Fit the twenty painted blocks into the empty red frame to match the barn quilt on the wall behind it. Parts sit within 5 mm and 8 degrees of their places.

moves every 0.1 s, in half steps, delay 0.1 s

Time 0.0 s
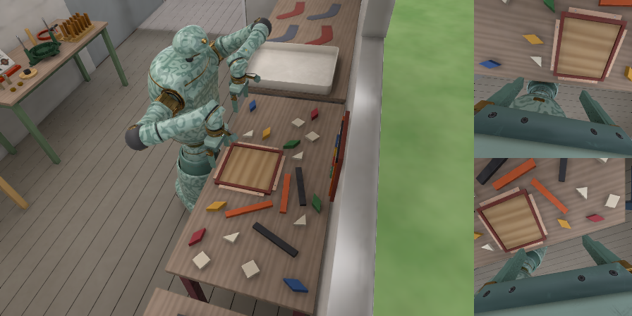C548 R463732465501600500460500408110e393696458 L482741554500600500460499408110e513682620

hold
L504496500498502497500
L513492495496504493500
R498498501 L530482487492506486500
L548472479487512475500
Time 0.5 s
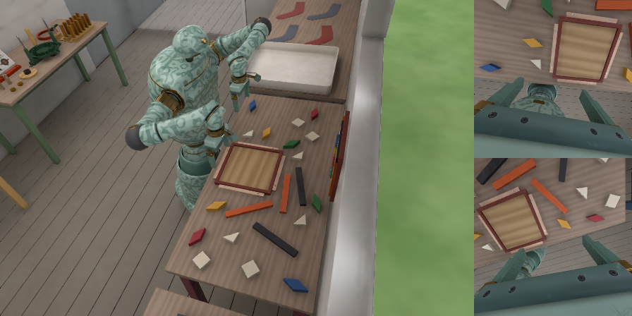C548 R463732465501600500460500408110e393696458 L486739552505600496458499409110e512681621

L563462472482516466500
L574452468478518462500
L572452469479518464500
L561460473483514468500e508508509
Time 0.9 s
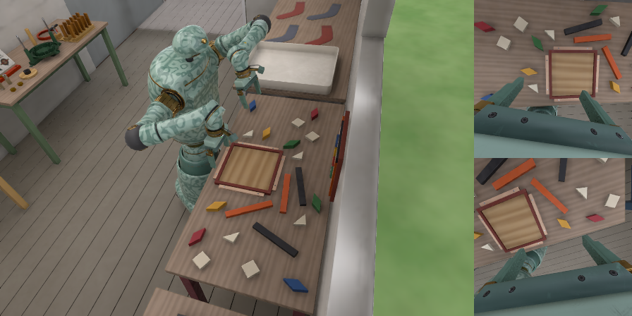C548 R463732465501600500460500408110e393696458 L501730546529593479446498416110e512680624

L543472479488510477500e508510505
L527482486491508485500e508510505
L515488494494506490500
L508494498
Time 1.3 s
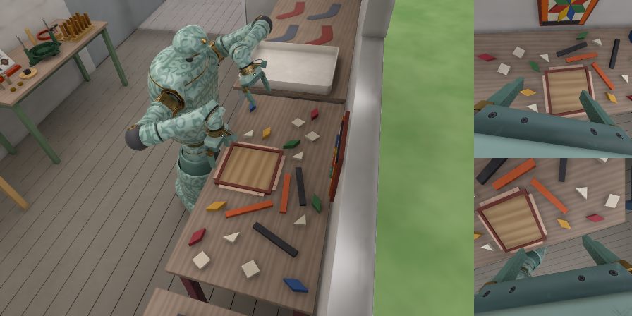C548 R463732465501600500460500408110e393696458 L508725542540587471440500420110e514682625

L503498498499500498500
hold
L498498501
hold
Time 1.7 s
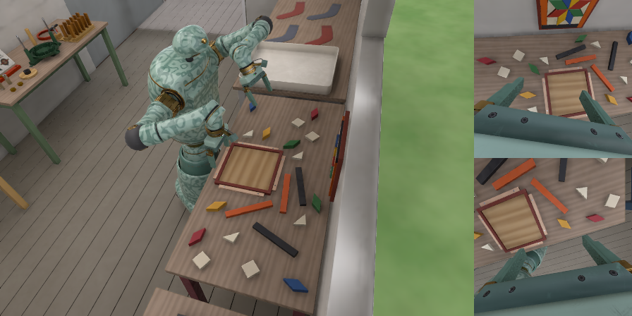C548 R463732465500600500460500408110e393696458 L509725542540587470440500420110e514682625

hold
hold
hold
B500496503
B501490507
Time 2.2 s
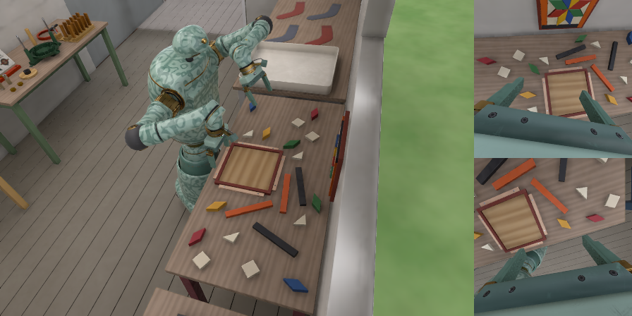C548 R463732465500600500461500408110e393696458 L509725542540587470441500420110e514682625

B501483511
B501476516
B502469520
B503464524
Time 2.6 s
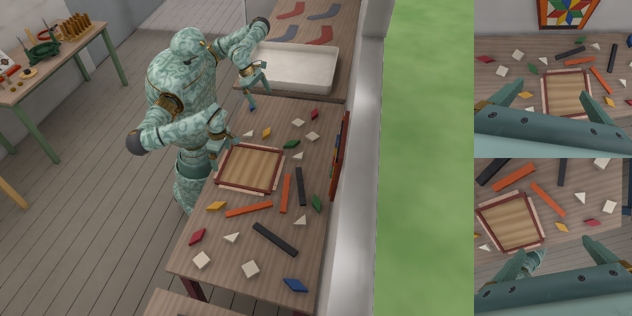C548 R466732459500600500464500407110e395696451 L508725538541587472444500417110e511682622

B503460527
B503455530
B504451532
B504449534
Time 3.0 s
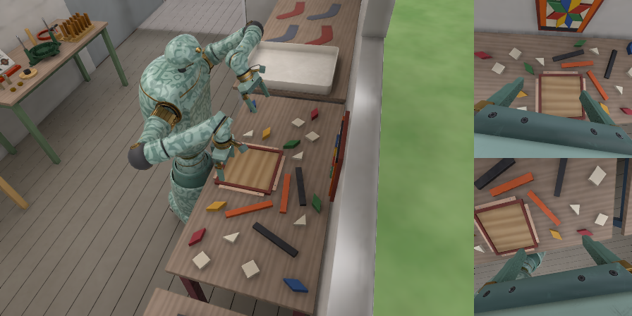C548 R471732447500600500472500404110e401696434 L506725529544587476451500413110e503682614

B505447535
B505445536
B504445537
B504446536
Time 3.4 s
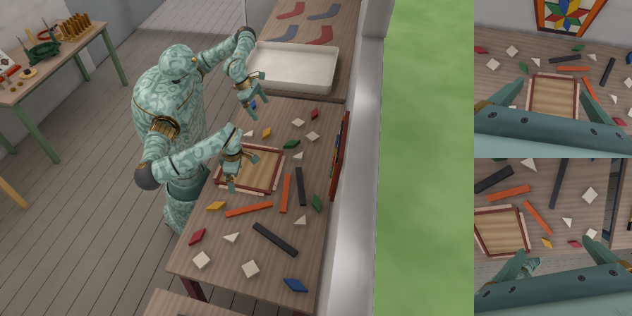C548 R481732430500600500485500401110e415696407 L506725516546587481462500407110e491682598

B505448535
B504450533
B503453531
B503457529
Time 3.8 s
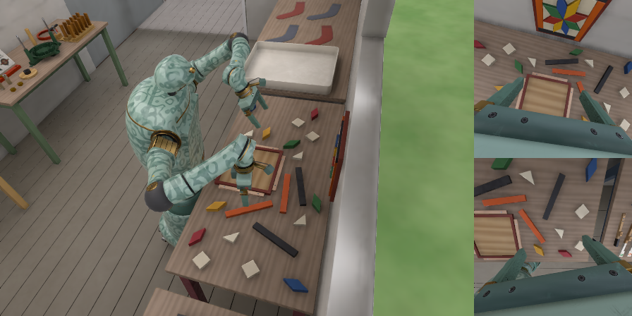C548 R490733419500600500494500400110e424696392 L507725507548587486471500404110e485682589

B503461526
B503467522
B502473518
B501479514
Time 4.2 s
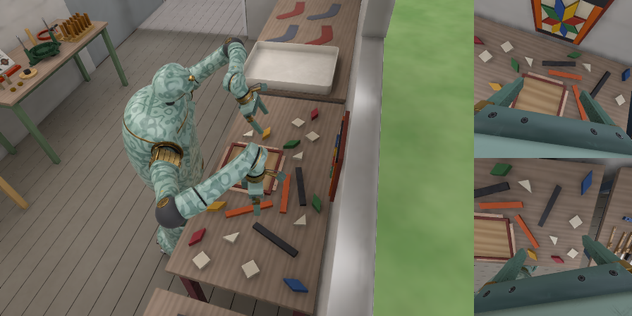C548 R498733410500600500501500400110e435696377 L508725499549587489478500402110e480682579

B501485510
B501492505
hold
hold
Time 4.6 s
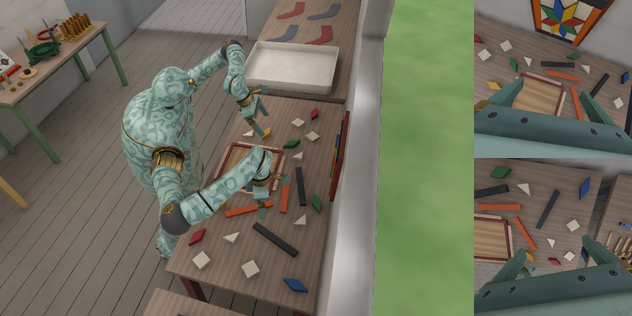C548 R501733407500600500504500400110e440696372 L509725496549587491481500402110e478682574

hold
hold
hold
hold
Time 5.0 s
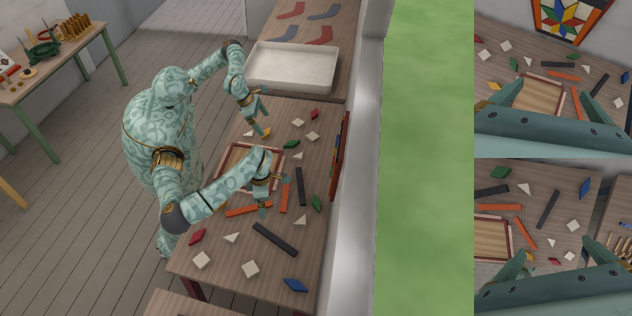C548 R501732408500600500504500400110e440696372 L509725497549587490481500402110e478682574

hold
R498500501 L498500501
R500510500e506516499 L500510500e493492500
R503528501e510540497 L503528501e487490501
R503544501501500502500e513558495 L503544501e488500500
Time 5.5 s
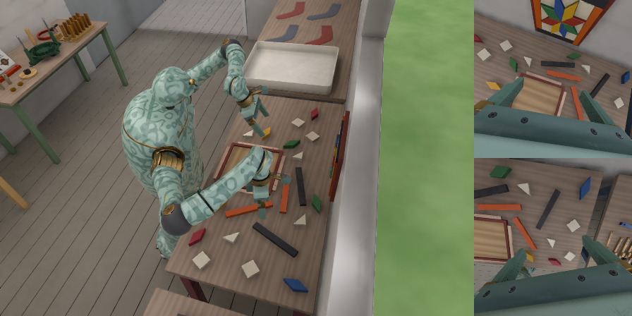C548 R501736408500600500504500400110e441700371 L509728497549587490481500402110e477681574

R502552499e512562493 L503550501499500503500e492510498
R500548500e509560492 L500548500e495514499
R497538502e509556495 L496540500500500500500e496514498
R497532502e509552495 L496530500e494510497
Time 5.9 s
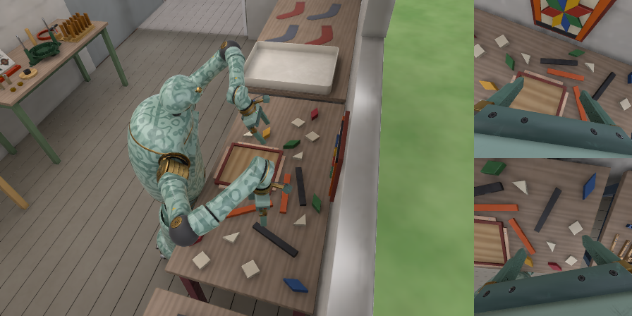C548 R501745408500600501504501400110e443710370 L509738497548587490481500402110e476683574

R496520500499500498500e507544496 L496518500e487506498
R496504500e504526500 L496504500501500497500e487498498
Le492496498
hold
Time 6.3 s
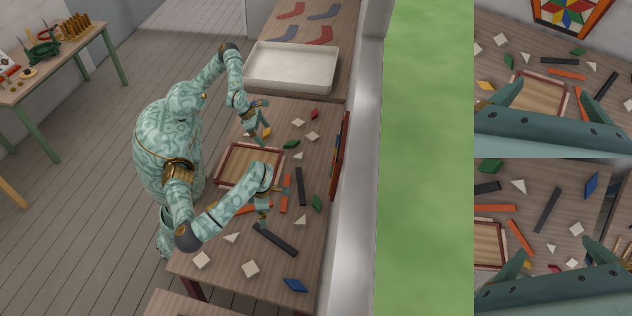C548 R501749408501600500504500400110e444719369 L509741497549586491481500402110e474685574

hold
hold
R506508503500498500460 L498506508499498503460
R514518508500494500460 L493514520500494504460
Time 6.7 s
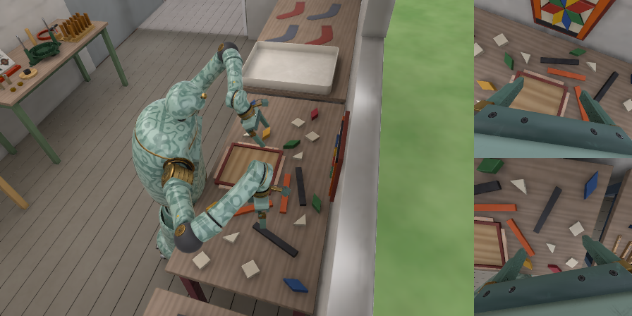C548 R501749408501600500504500400107e444719369 L509741497549587491481500402110e473684573

R527532514500488500464 L490528538501490506460
R538548521500484500500 L487542552502484511486
R552564529500478500500 L482554569502478515500
R564574534500474500500 L477564583501476518500
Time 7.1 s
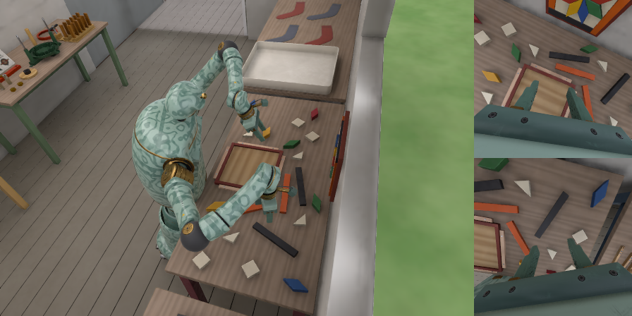C548 R508758412500600500514500401056e449720371 L506748506544590496491500400056e473685578

R571582537499472498500 L475570591500474519500
R572586539499470498500 L474572594500470519500
R572588539501468497500 L473572592498470520500
R574586538501470497500 L473572592498472520500
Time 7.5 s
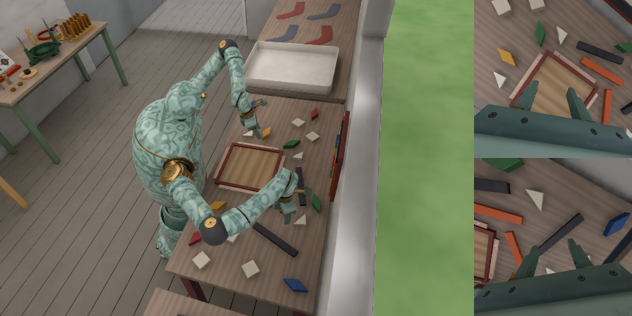C548 R526778421499600500538500407056e467726379 L501766529529595504514499401056e472692595

R568580536499472498500 L473572592497472518500
R562572533499474498500 L474572590497472518500
R551560528501478497500 L472572591495470519500
R540546520501484497500 L474570590494470517500
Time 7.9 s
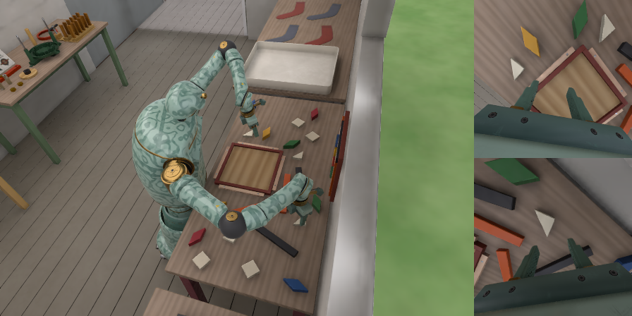C548 R539795428499600500555500416056e479734389 L496782549514599505536499407056e468703611

R527532514499488498500 L475564583493474516500e459568576
R517520509499492498500 L478558573494478513500e457578569
R509510504 L482548560495480512500e461572556
R505504501502498499500 L486538548496484509500e464556542
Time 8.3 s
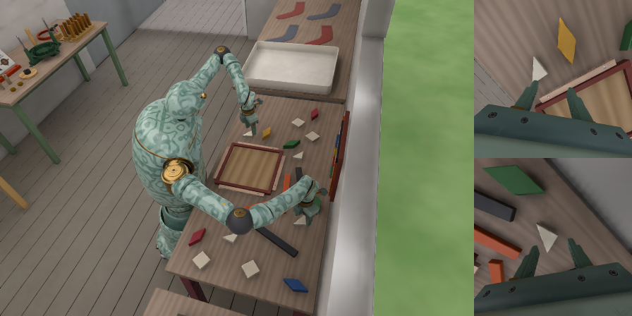C548 R544800430499600499560500420056e482737393 L491795566503600501552499415056e458719627

Re501496502 L490526534497490506500e471538526
R500498500 L493516520499494503500
L495508512500496500500
R497502499
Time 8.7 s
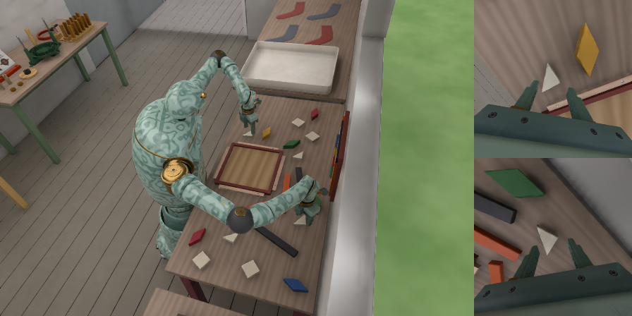C548 R544800430500600500561500420056e483736393 L490800571500600499557500418056e454725631

hold
hold
hold
L498500501
hold
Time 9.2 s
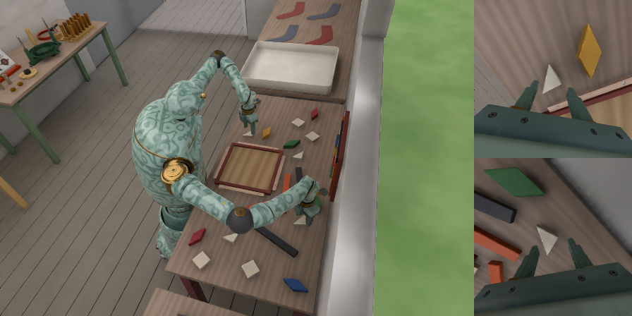C548 R544800430500600500561500420056e483737393 L490800571500600499557500418056e453725631

L500506500
L499518498
L499528498500502500500
L499532498
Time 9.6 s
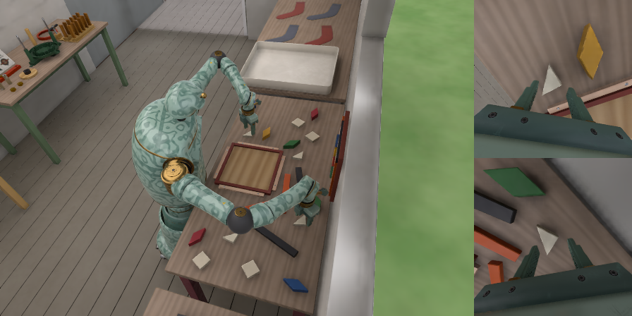C548 R544800430500600500560500420056e482737393 L490803571500600500557500418056e455726630

L500526500
L500518500
L498510501
hold
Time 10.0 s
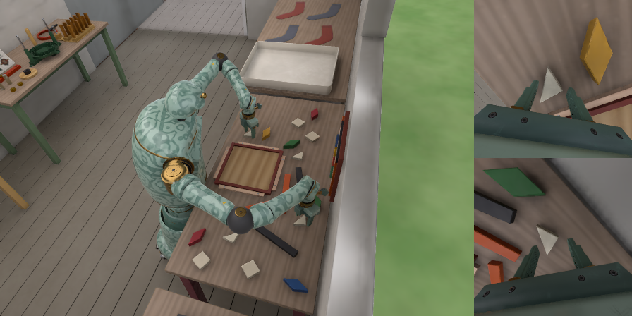C548 R544800430500600500560500420056e482737393 L490808571500600500556500417056e456728630

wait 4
L499498498
hold
hold
L498498501
hold
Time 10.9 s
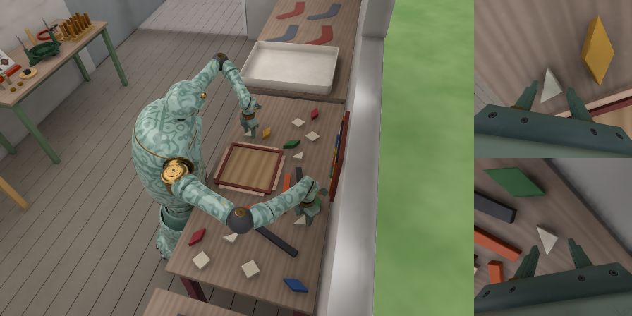C548 R544800430500600500560500420056e483737393 L490808571500600499556500417056e456728630

L498498501500500500476
hold
hold
L499500498
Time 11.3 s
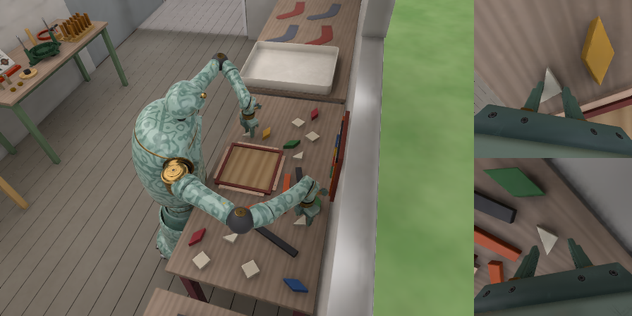C548 R544800430500600500560500420056e483737393 L490808571500600499556500417037e456728630

L499498498
L500486500500500500494
L499472498
L499460491500506500500
